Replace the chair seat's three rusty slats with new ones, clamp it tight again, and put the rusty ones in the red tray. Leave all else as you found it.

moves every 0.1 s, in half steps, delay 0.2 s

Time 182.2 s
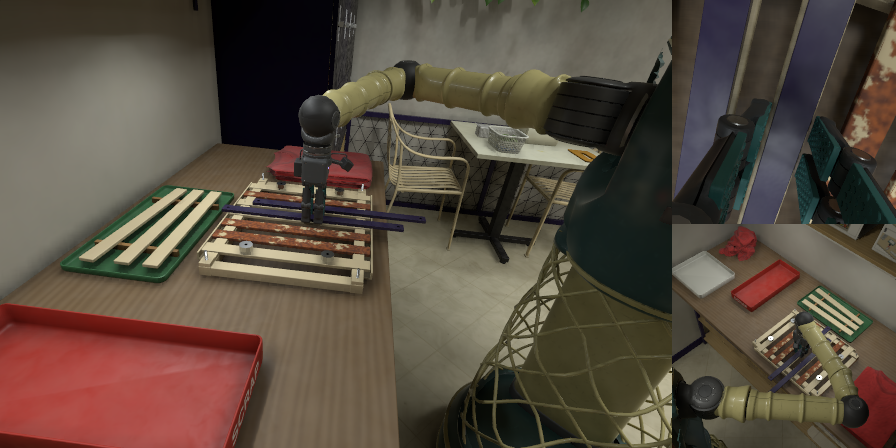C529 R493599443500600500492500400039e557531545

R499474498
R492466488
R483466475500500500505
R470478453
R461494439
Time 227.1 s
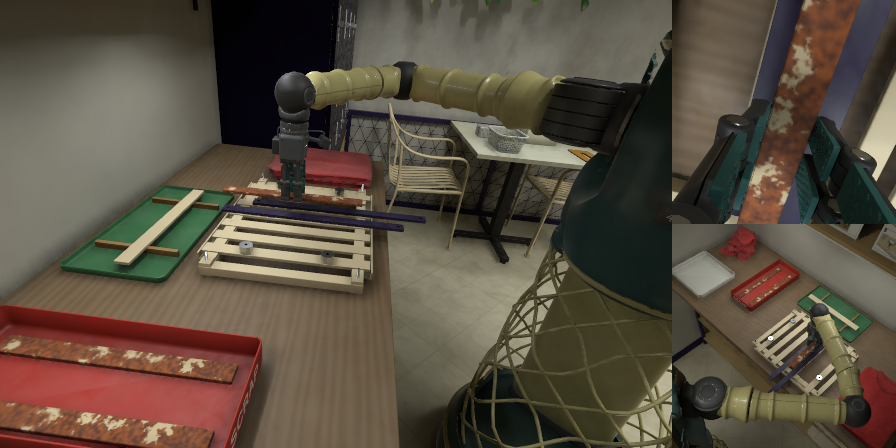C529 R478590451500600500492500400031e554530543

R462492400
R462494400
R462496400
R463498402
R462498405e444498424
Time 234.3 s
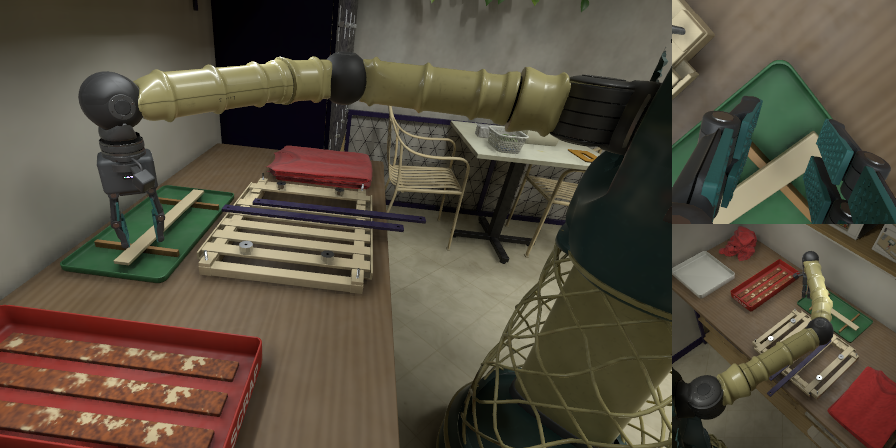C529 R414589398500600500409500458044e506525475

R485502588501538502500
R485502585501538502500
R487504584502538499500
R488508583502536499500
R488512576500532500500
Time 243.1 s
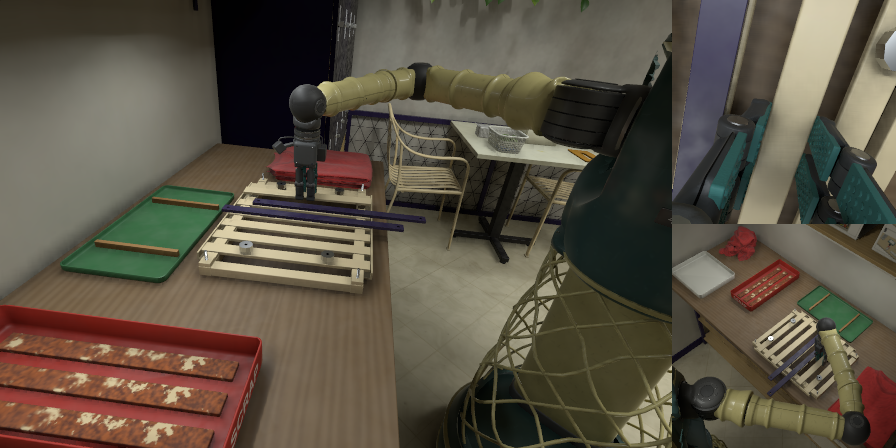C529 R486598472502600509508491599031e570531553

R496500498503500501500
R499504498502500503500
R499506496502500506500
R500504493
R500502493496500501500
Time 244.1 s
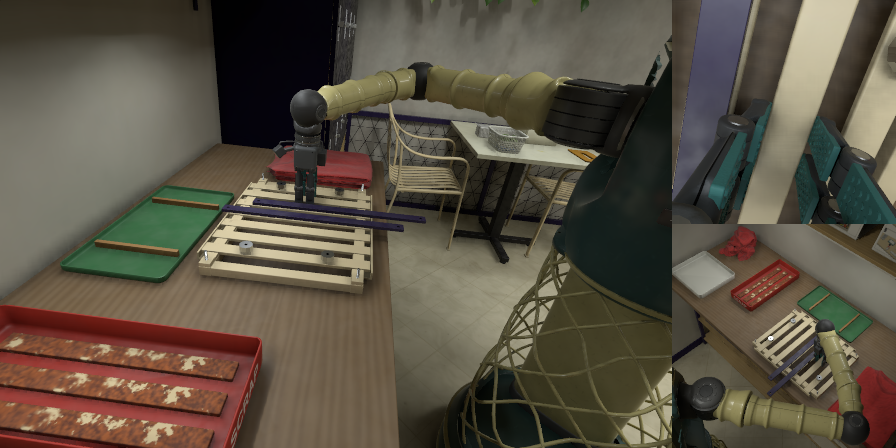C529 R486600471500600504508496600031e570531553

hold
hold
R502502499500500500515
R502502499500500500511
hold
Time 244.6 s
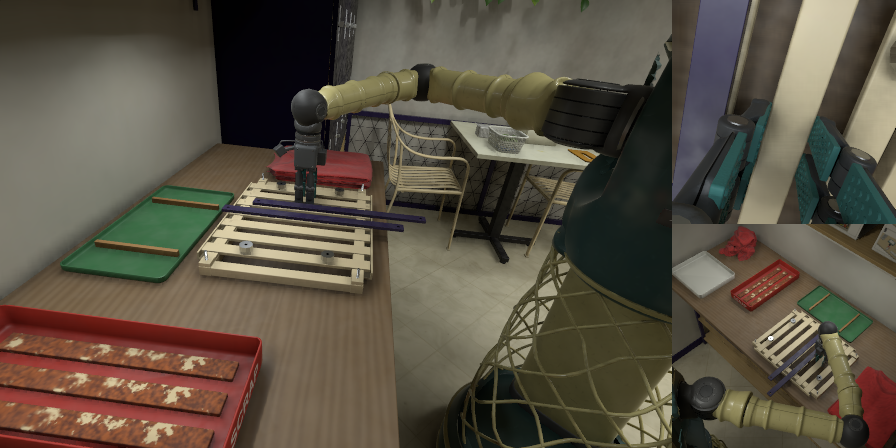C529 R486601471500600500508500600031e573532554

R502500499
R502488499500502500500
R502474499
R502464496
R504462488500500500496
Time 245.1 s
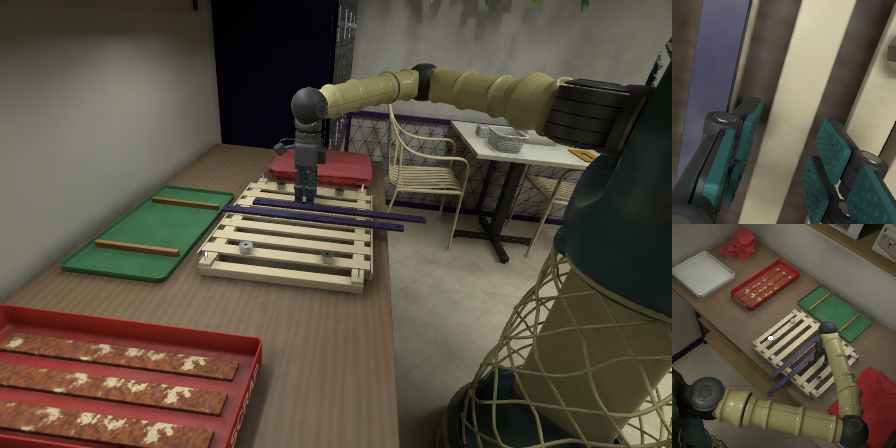C529 R486599471500600500509500600042e573532554

R506468467
R512478446e470490484
R517488426
R521496413
R520500416
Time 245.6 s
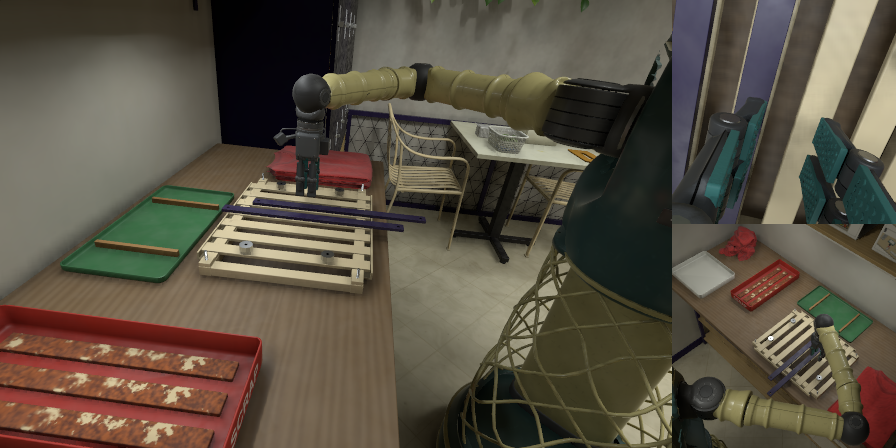C529 R488591461500600500509500600038e567531552

R517502426
R513506445
R509512463
R505510482
hold
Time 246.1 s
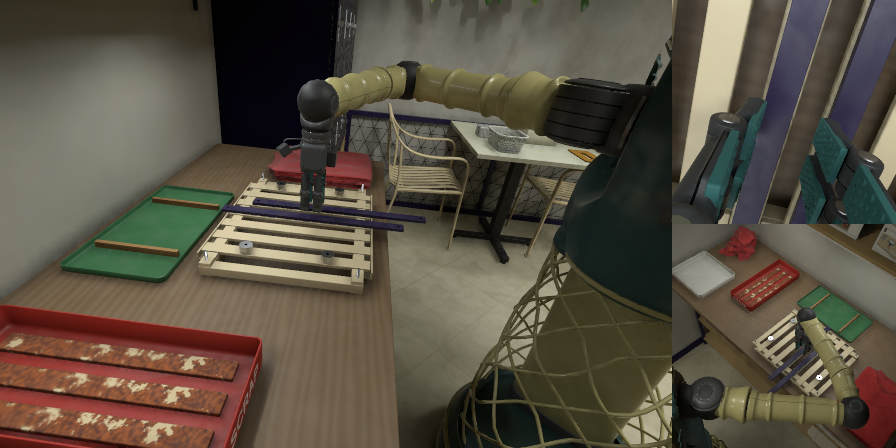C529 R492592444500600501509499600038e557531545

hold
hold
hold
hold
R503496498
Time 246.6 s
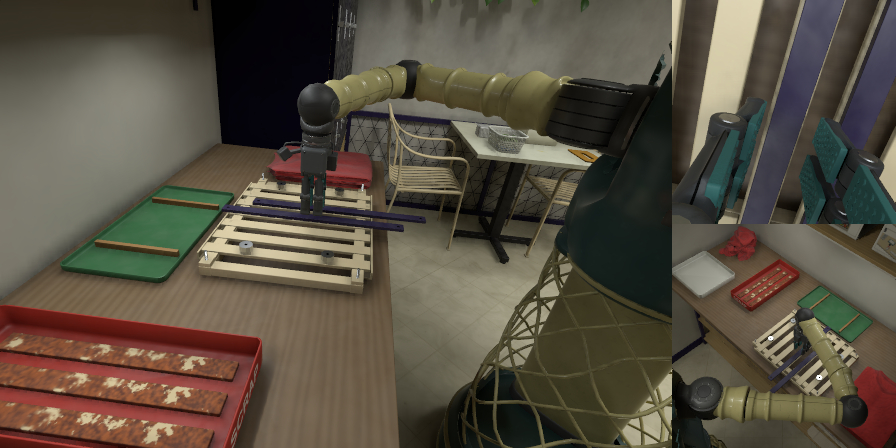C529 R492593443500600500509500600038e557531545

R507492496
hold
hold
hold
hold
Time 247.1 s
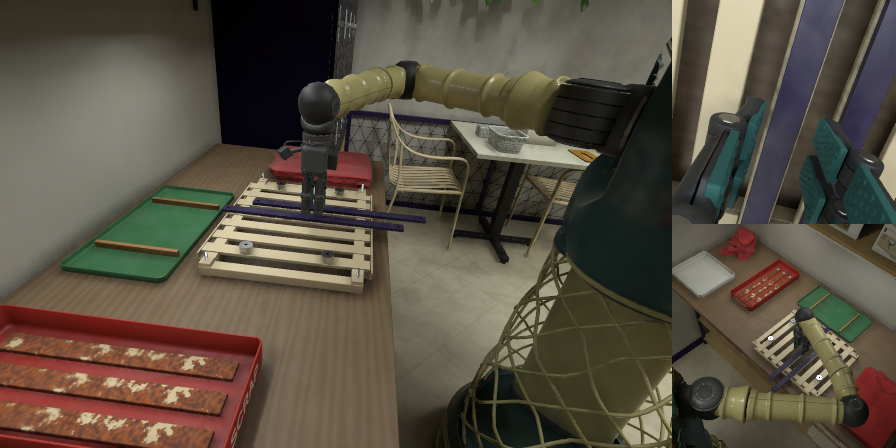C529 R492592443500600500509500600038e557531545

R499516498500498500500
R499530498
R498532501
R499524503
R503512501
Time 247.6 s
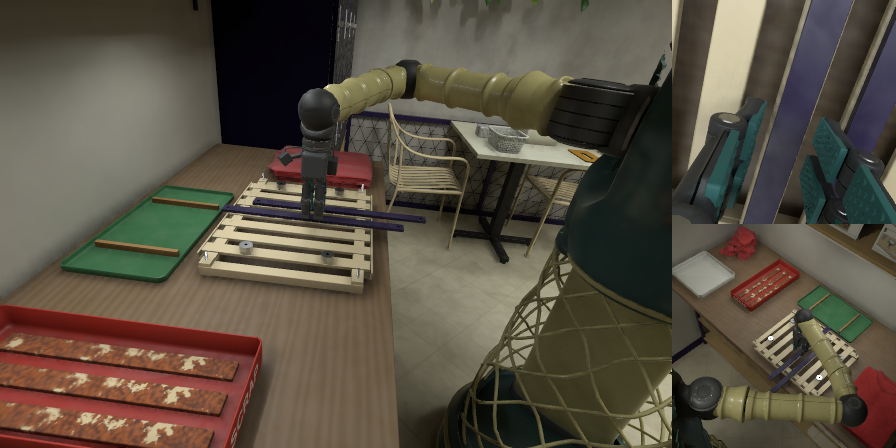C529 R492597443500600500508500600038e556531545

R503502498
hold
R502496496501500502478
hold
R502498499
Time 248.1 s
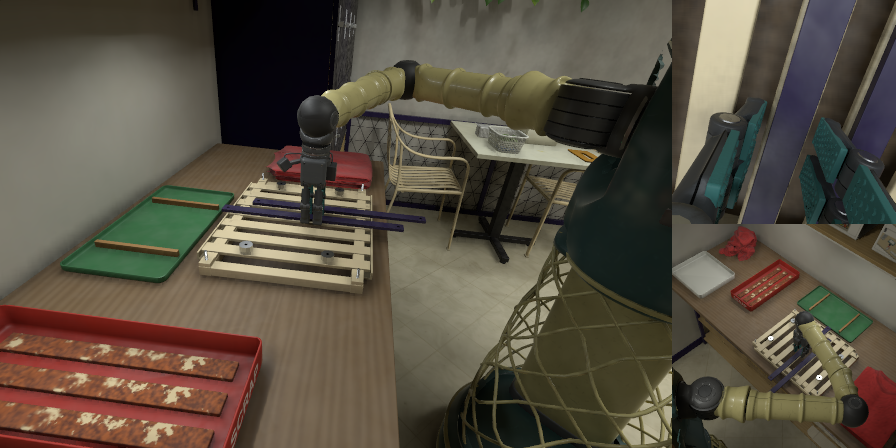C529 R492599443500600500508500600038e556531545

hold
hold
hold
R500486500
R500472500500498500500
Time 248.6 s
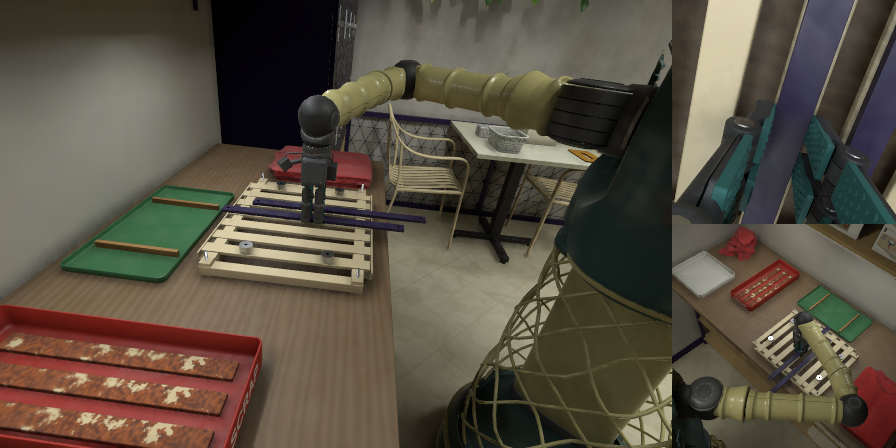C529 R492599443500600500508500600025e556531545

R496462501500492500500
R490460500500486500500
R480470499500476500500
R468486500500468500500
R464496500500464500500
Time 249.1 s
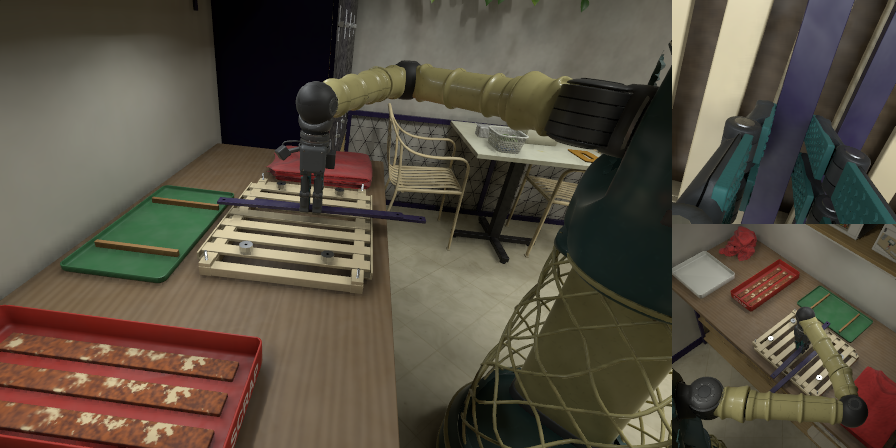C529 R490591443500600500500500600025e556531545

R465498502500464500500
R465496502501464502500
R463496503501464502500
R465496502500464500500
R465496502500466500500
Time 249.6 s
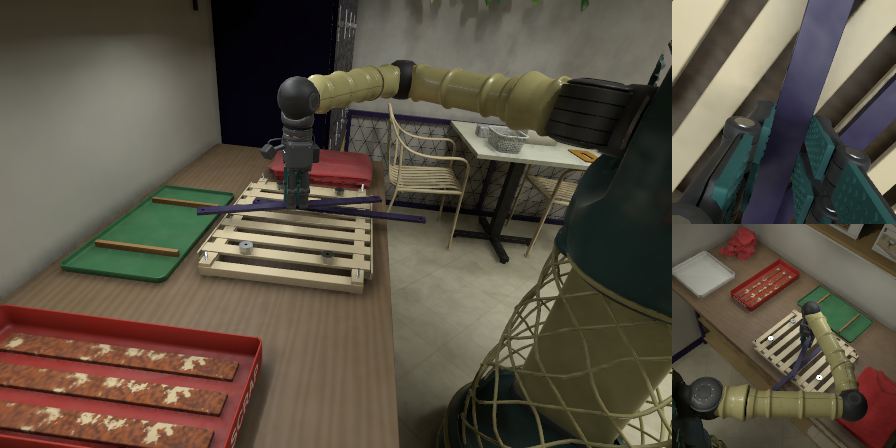C529 R479591444500600500463500593025e551530541

R467496501501466502500
R467498501501464502500
R467498501500464500500
R468496500500464500500
R468496500501464502500
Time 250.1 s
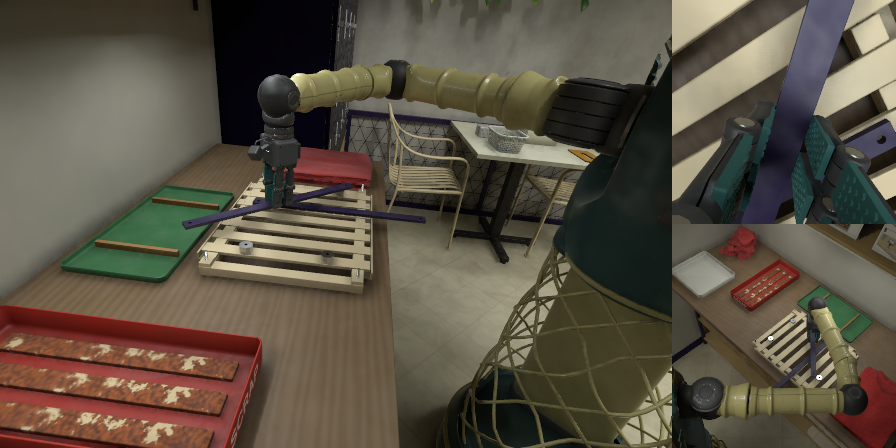C529 R469591445500600500434500575025e547530537

R467496501501464502500
R467496498500464500500
R467494498500464500500
R468496500501464502500
R468496500501466502500
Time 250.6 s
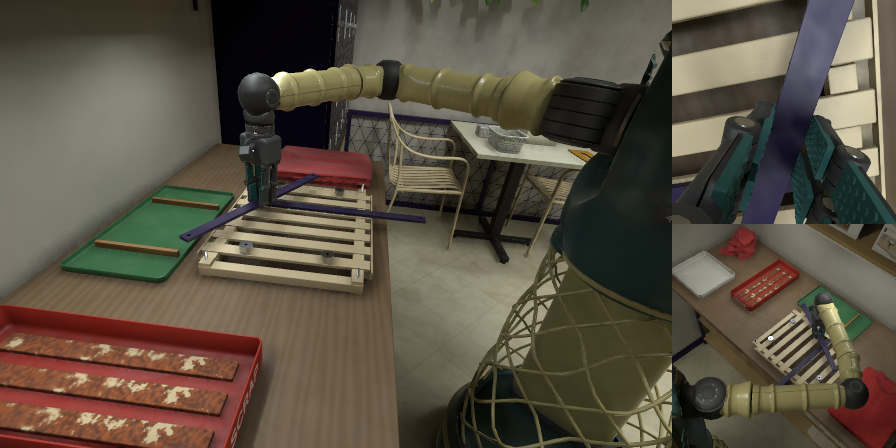C529 R459591446501600500412501547025e542529533

R468496500501466502500
R467496498500464500500
R470498499500466500500
R474498498501472502500
R486498500499484503500
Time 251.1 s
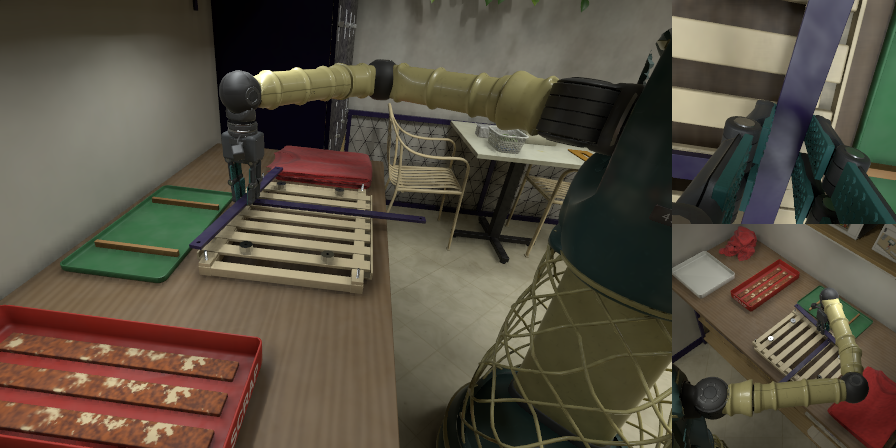C529 R450591447501600500402501518025e539528530

R497496499
R503496498500500500500
hold
hold
R505502497
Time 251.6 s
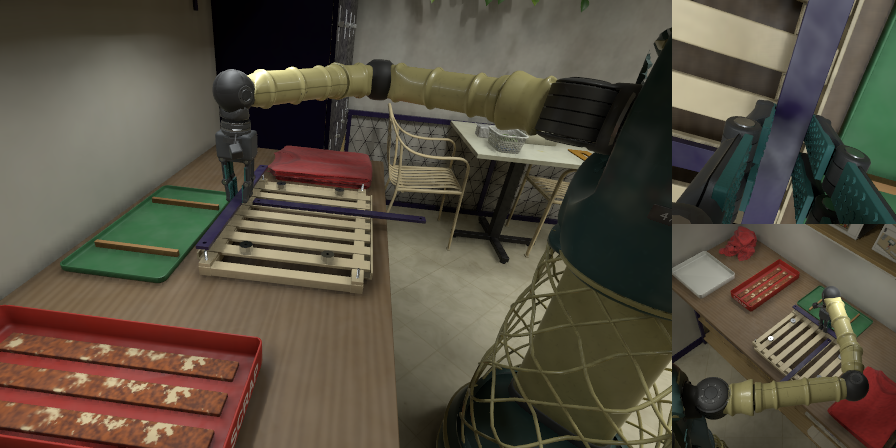C529 R447591447500600500400500508025e537528528

R505506497498500501500
R505510497
R503510498
R502510499
R502510499
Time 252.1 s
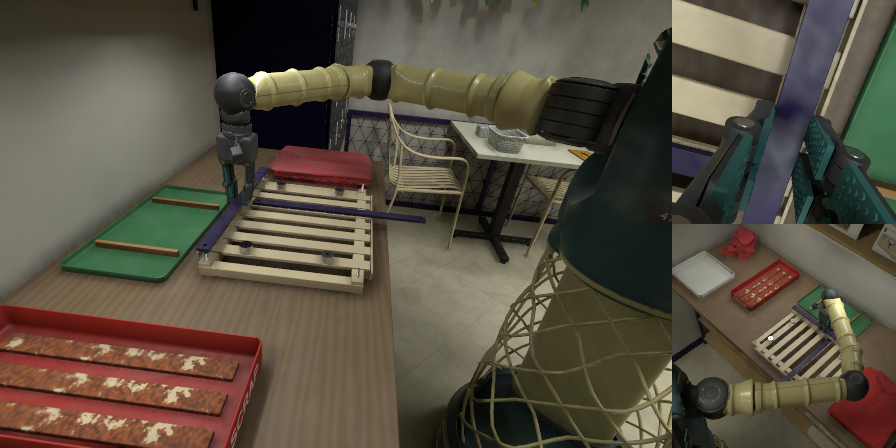C529 R447593447499600499400499508025e537528528

hold
hold
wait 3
R502500496
hold
R503500498
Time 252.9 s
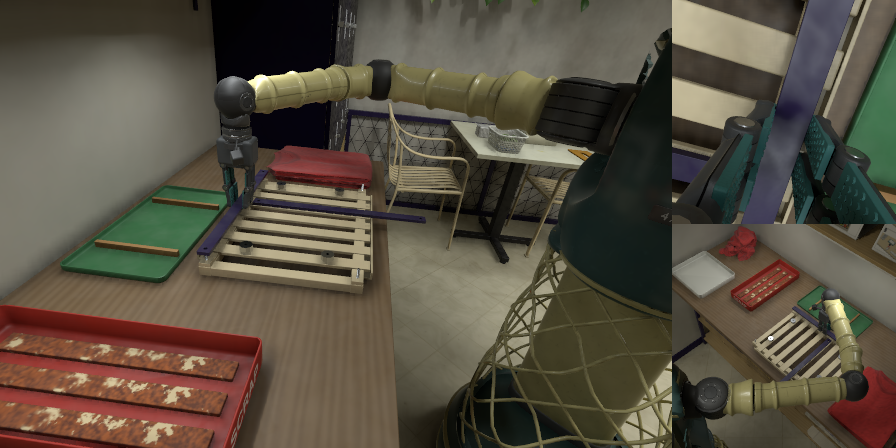C529 R447594447499600499400499508025e537528528

hold
hold
R503508498
R503516498
R503518498
R502514499
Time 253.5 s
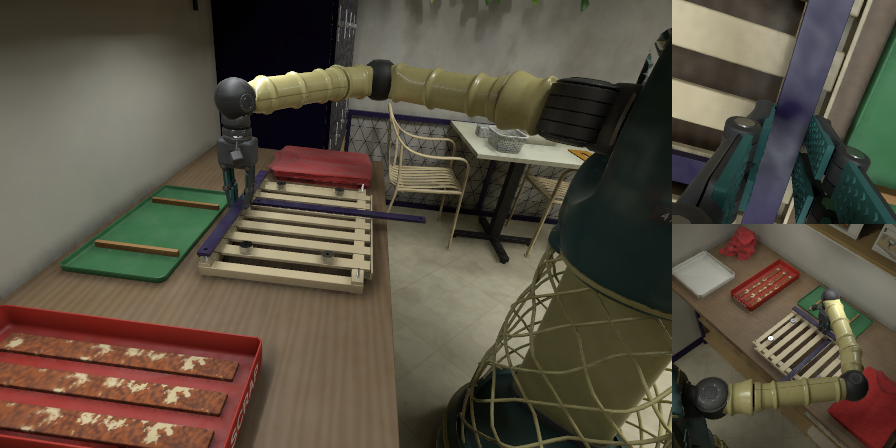C529 R447595447499600499400499508025e537528528

R502508499
hold
R502500496
hold
hold
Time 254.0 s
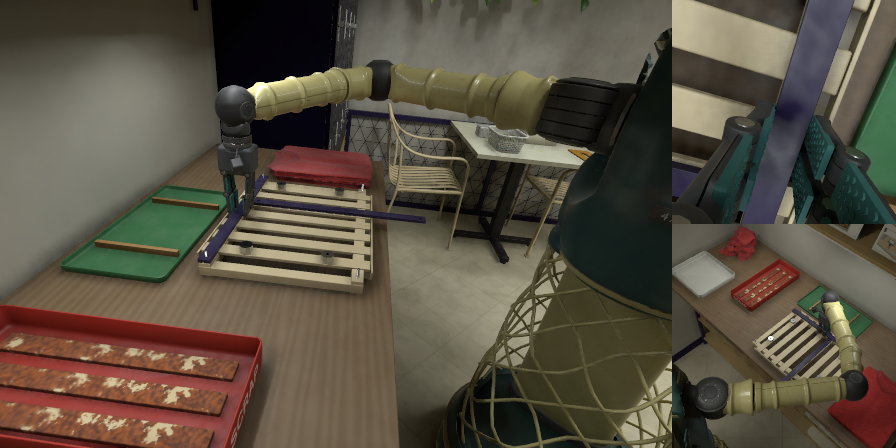C529 R447598447499600499400499508025e537529528

R503498498
R503500498500500500514
R503500498
hold
hold
R502498499
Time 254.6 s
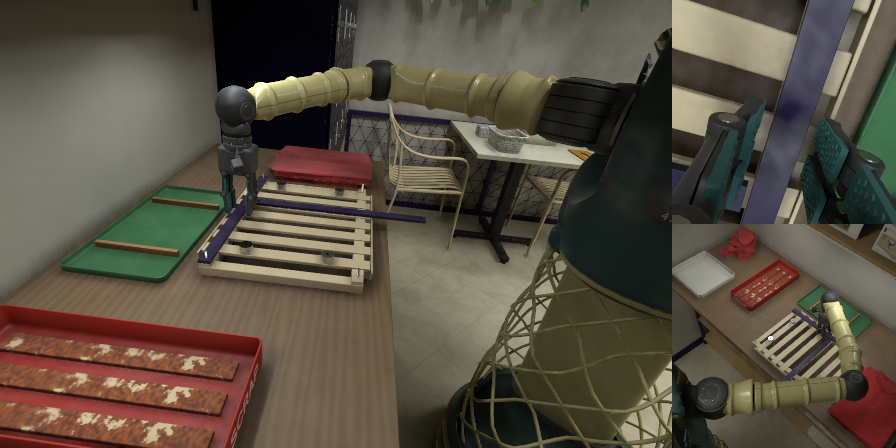C529 R447598447499600499400499508039e537529528

R502488499
R504476499500502500500
R516468502500510500500
R528466503500518500500
R539474505500526500500
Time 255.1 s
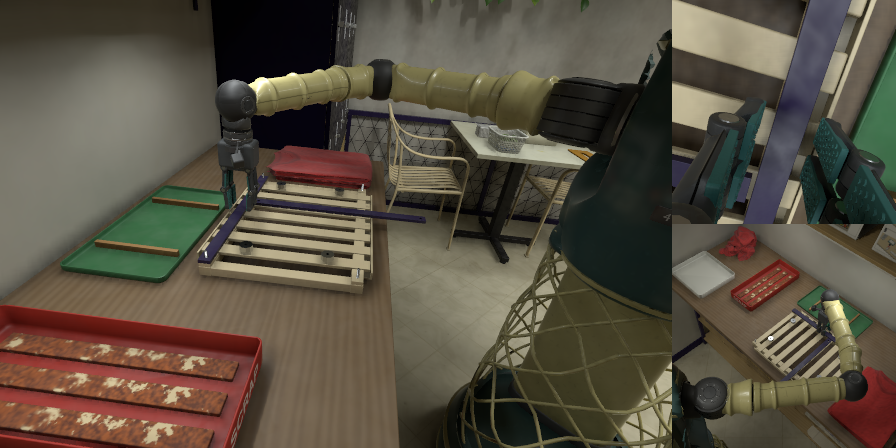C529 R448595447499600499400499510039e537529528

R547484505502534499500e522500526
R549492505501536497500e525500526
R551496504499536498500e528502527
R553498507500538500500e528502527
R551494507500538500500
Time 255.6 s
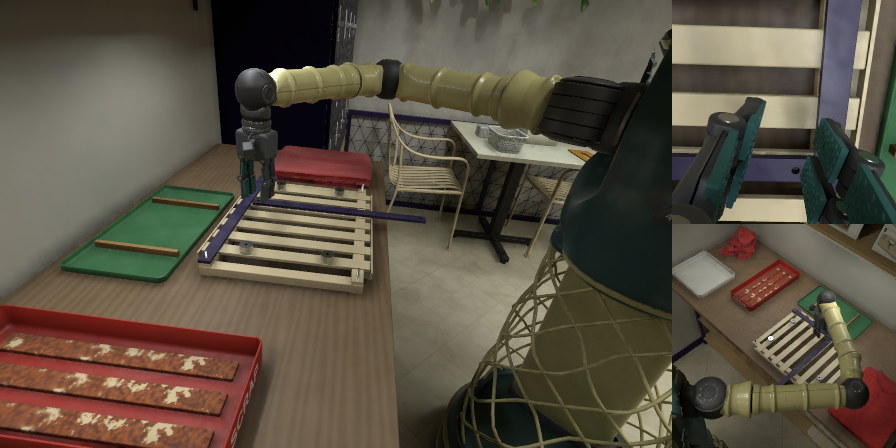C529 R461589449499600500409499540039e545529536

R551496507499536498500
R551498507501536497500
R552500508502538499500
R551502507500536500500
R551502507499536498500
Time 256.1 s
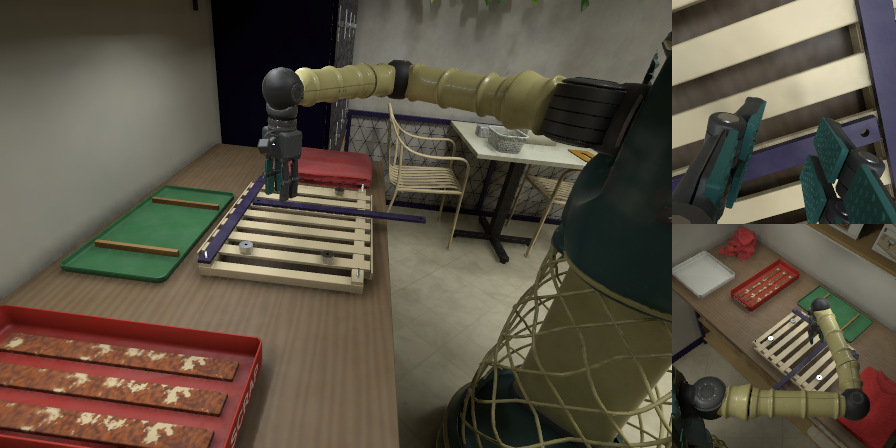C529 R475588450499600500428499570039e553530542

R551502507499536498500
R549504508500536500500
R549504508500538500500
R549506508499538498500
R549506508499536498500
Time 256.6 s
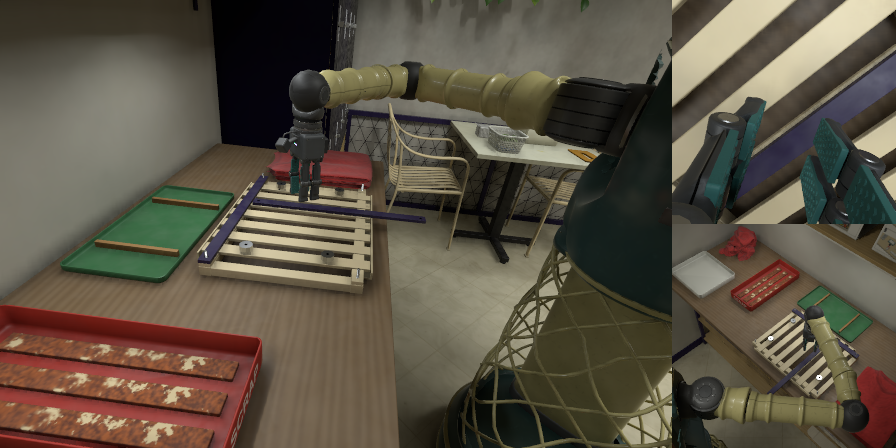C529 R487588452499600500453499588039e560531547

R549506508499536498500
R549506508499536498500e530496516
R549508508502538499500
R548508506502536499500
R544512504500532500500
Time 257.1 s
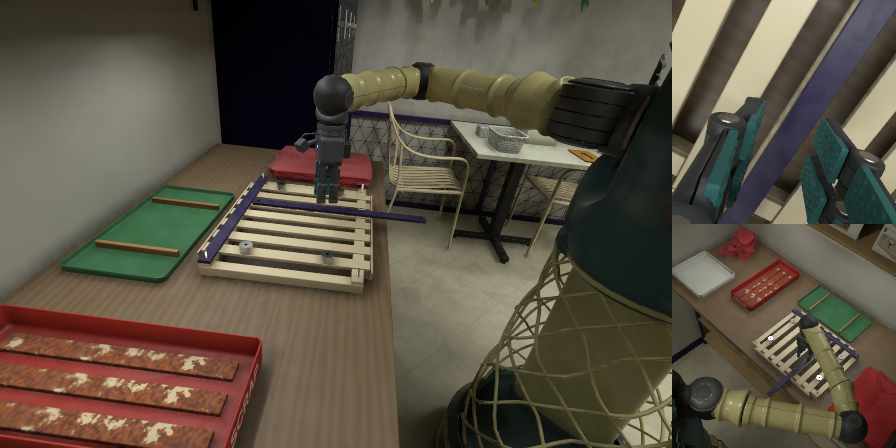C529 R500590454500600500486500599039e569532553

R538514503500526500500
R523510501499514498500
R507504500499504498500
hold
hold
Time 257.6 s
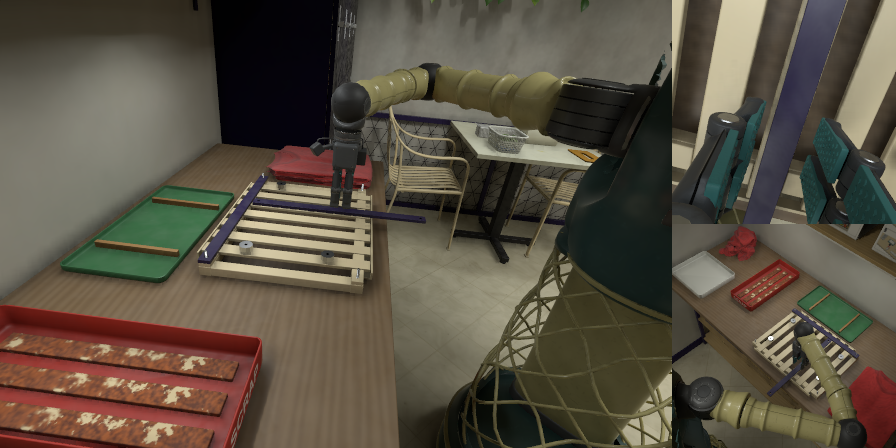C529 R509593455500600500509500600039e576532556

hold
hold
hold
R500496500
R500498500
hold
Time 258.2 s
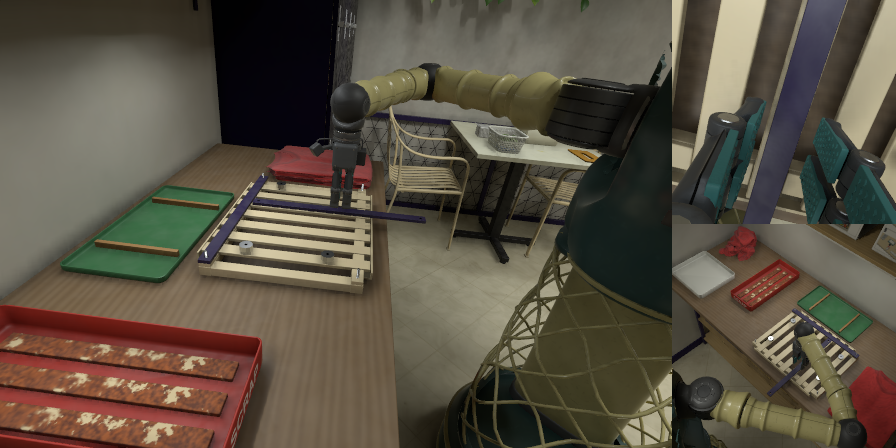C529 R509593455500600500509500600039e576532556

hold
hold
R500514500500498500497
R497528499
R497528499501498502500
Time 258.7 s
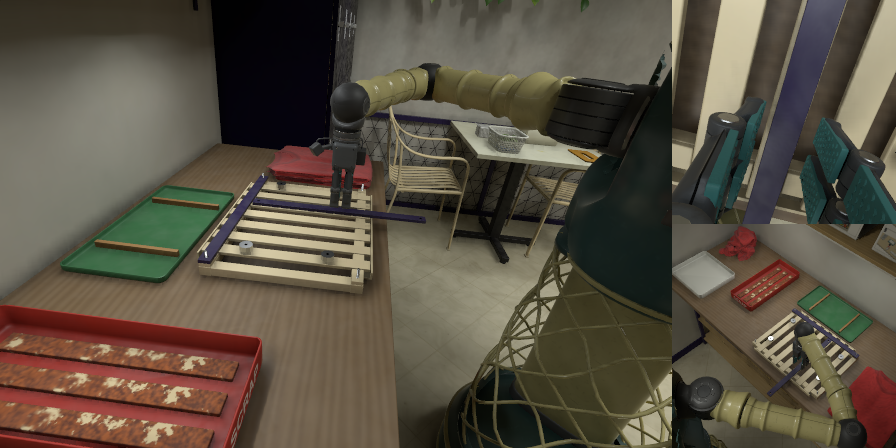C529 R509593456500600500508500600038e576532556

R500522500
hold
R502502499
hold
R500500500500500500480
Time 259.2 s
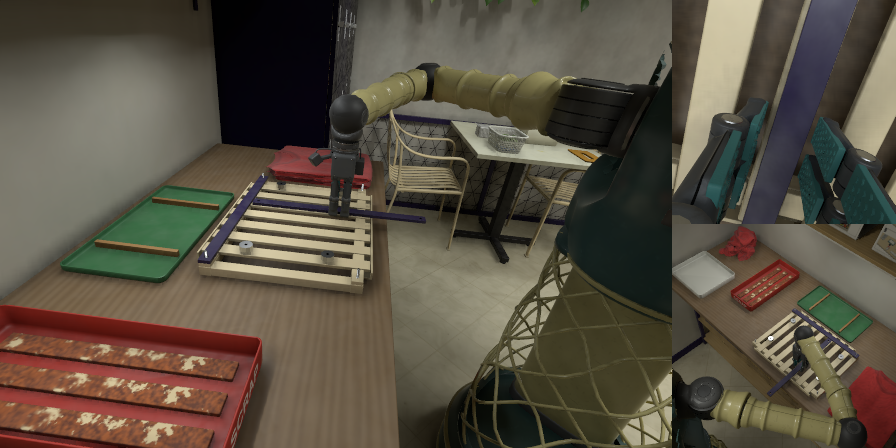C529 R509599456500600500507500600036e575532556

hold
hold
R502498499
hold
hold
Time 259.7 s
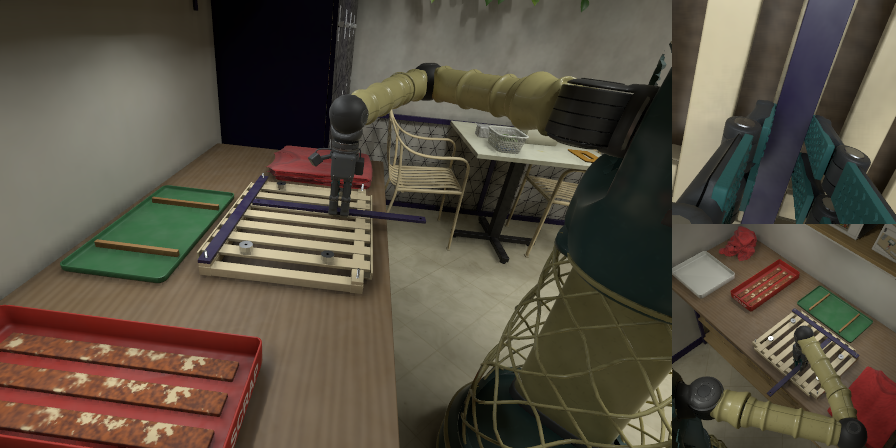C529 R509599456500600500507500600025e575532556

R502484499
R502470499
R502464496500494500500
R504464495500488500500
R507472493500478500500
R509484489500470500500
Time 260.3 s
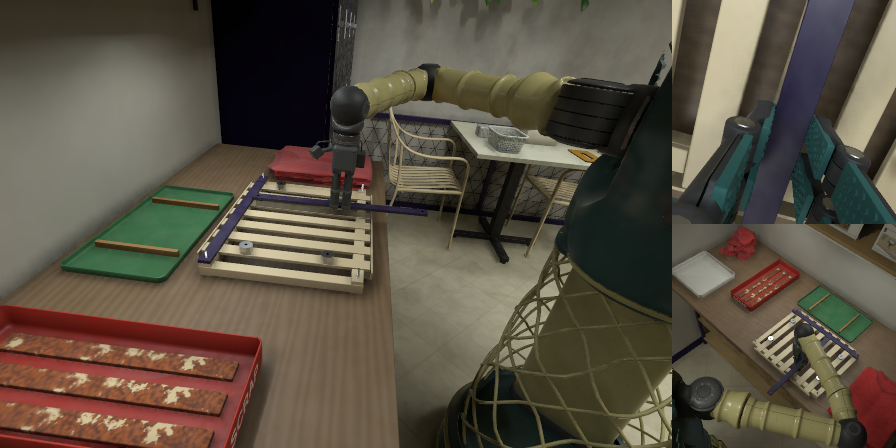C529 R509594455500600500504500600025e576532556

R511494488500466500500
R511498488500464500500
R513498487502464499500
R513498487502464499500e489492495
R512498485499464498500e492490496
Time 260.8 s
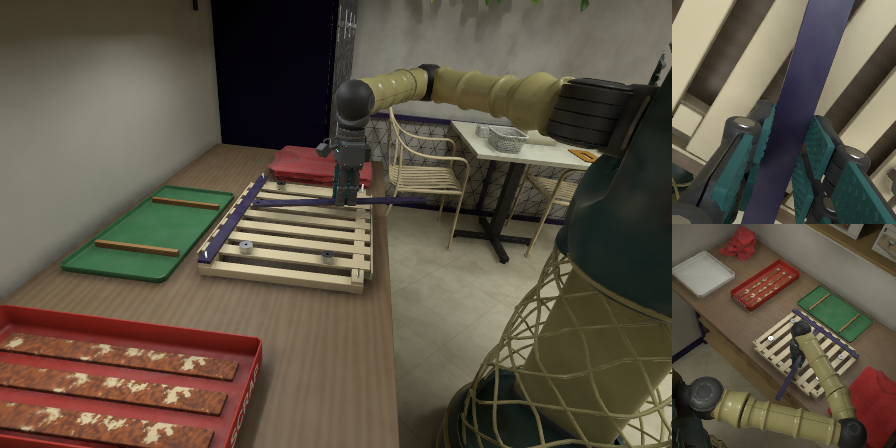C529 R511591453499600500474500597025e575533555

R513498487499466498500
R513498487500464500500
R513498487500464500500
R511496488500464500500
R511498488500464500500
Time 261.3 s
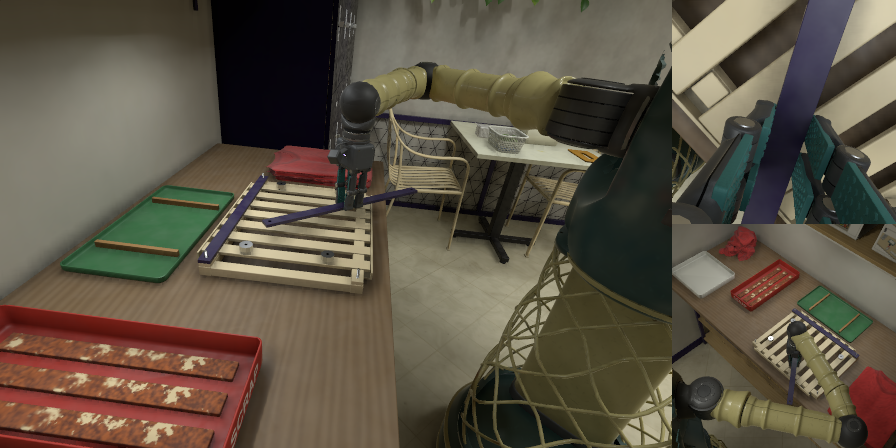C529 R515591449500600500440500580025e573531554

R513498487500464500500
R513498487500466500500
R513498487500466500500
R513498487500464500500
R513498487500464500500
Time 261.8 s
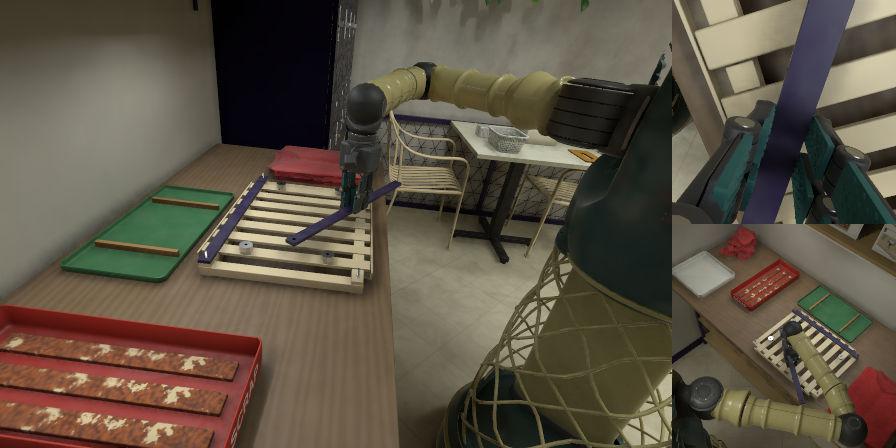C529 R518591446500600501417500556025e571532554

R513498487500464500500
R513498487499464498500
R513498487499464498500
R511498488500466500500
R509498489500470500500
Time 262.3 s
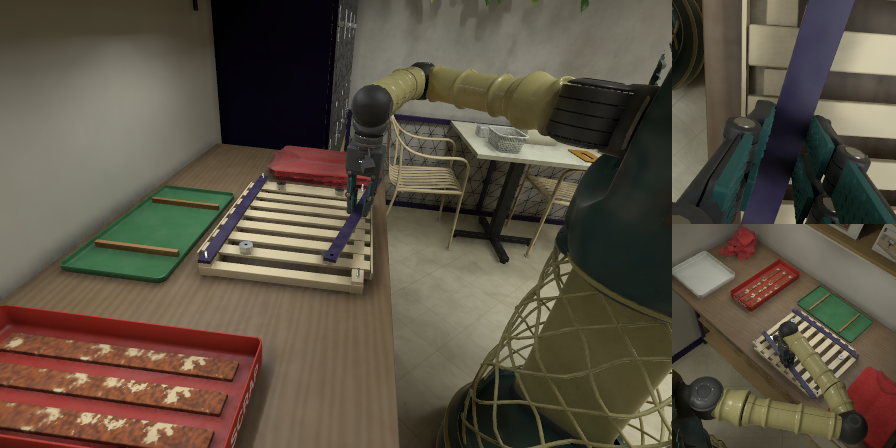C529 R520591443500600500404500527025e570532553

R507498493500482500500
R502498496500494500500
hold
R502498499
hold
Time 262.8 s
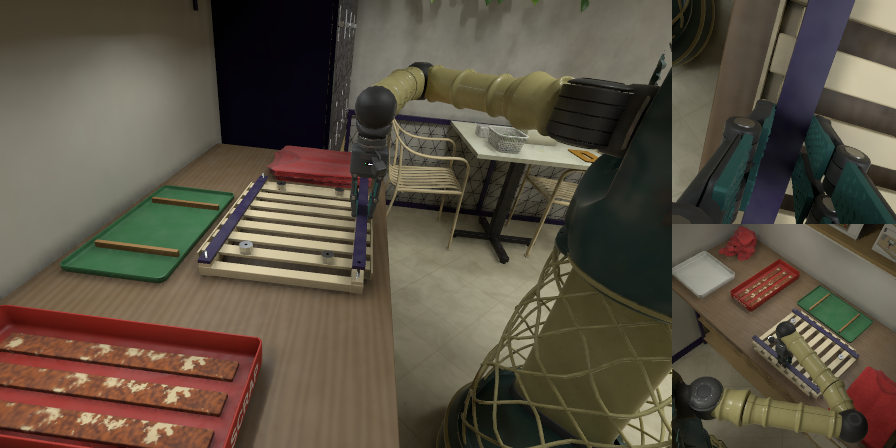C529 R522591441500600500400500509025e568532552

hold
R502502499498498501500
R502506499
R502508499e502490503
R502508499e500492500
R502508499
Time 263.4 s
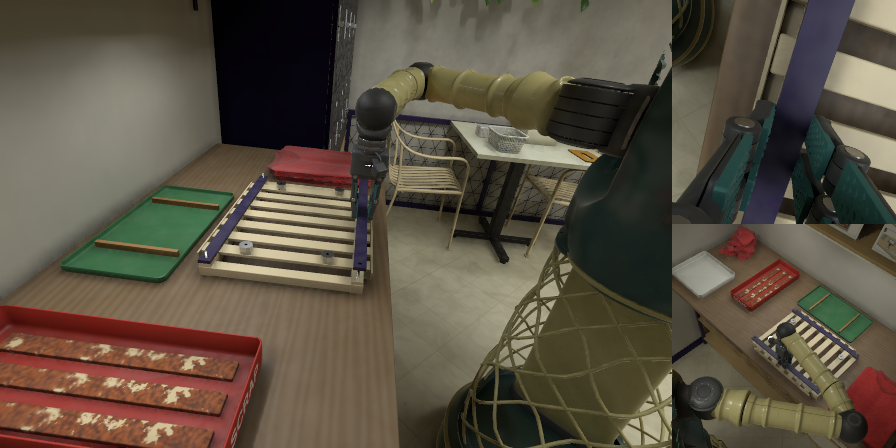C529 R522593441500600499400500508025e569532552

R500508500
hold
hold
hold
R502506499
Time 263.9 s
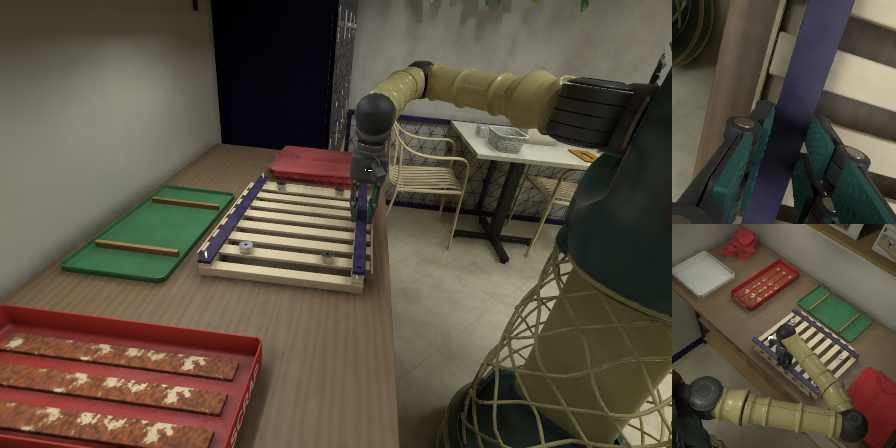C529 R522595441500600499400500508025e569531552

R502514499
R502516499
R502514499
R500508500
R500502500
hold
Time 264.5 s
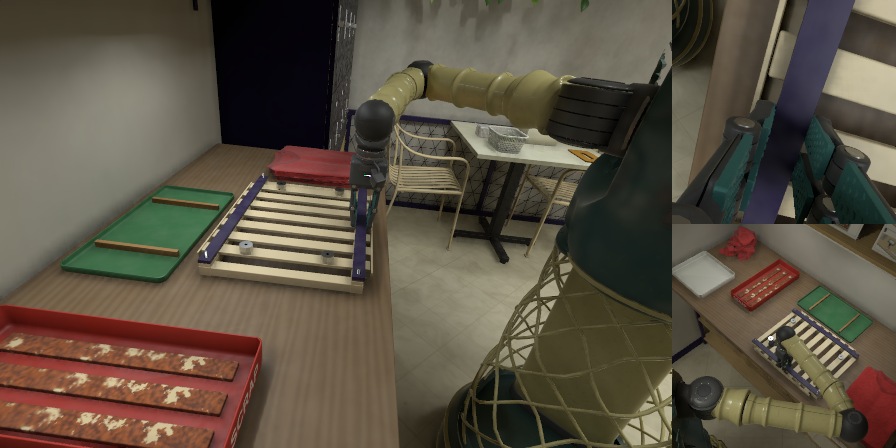C529 R522599441500600499400500508025e568531552

hold
R502500499501500502514
hold
hold
R502496499
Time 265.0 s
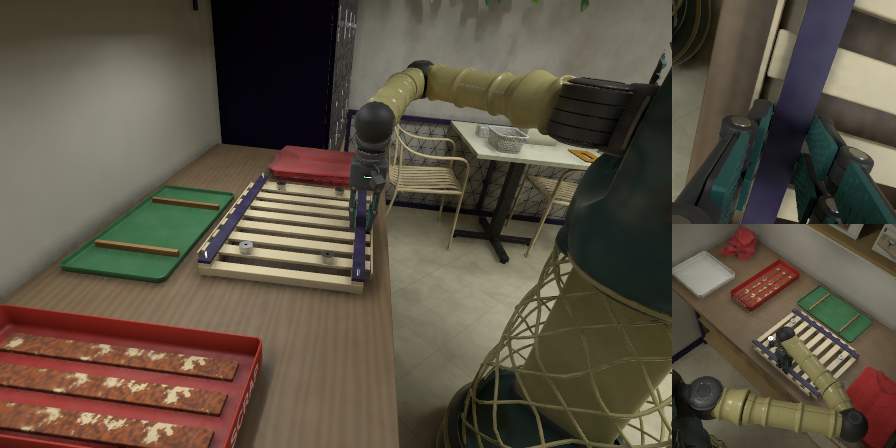C529 R522599441499600500400499508037e568531552

R501484497
R501472497
R496466491
R491466480500498500507
R480476456499492498500
